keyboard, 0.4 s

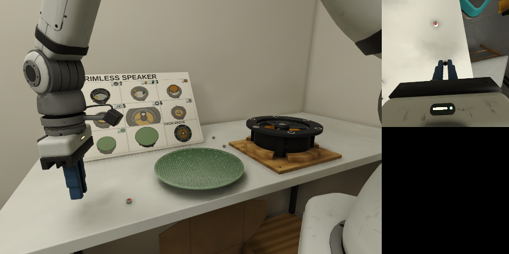R -226 224 356, 0 100 0, 14 0 -99, 11. Camera 276, -1 27 96, 100 2 0

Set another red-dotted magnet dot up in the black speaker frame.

> d97 r21 w38 x10
